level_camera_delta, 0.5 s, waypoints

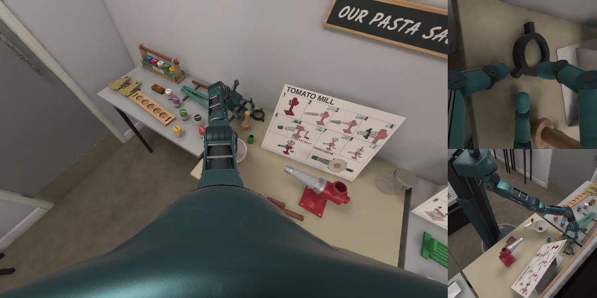R 122 640 601, 75 67 1, 35 -37 -86, 38, tips 0 -27 152, 24 14 152, -23 14 152. Base. Camera 677, 0 86 51, 100 0 0

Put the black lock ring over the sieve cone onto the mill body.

R515516500500500500499t500500501i499499501m500499501
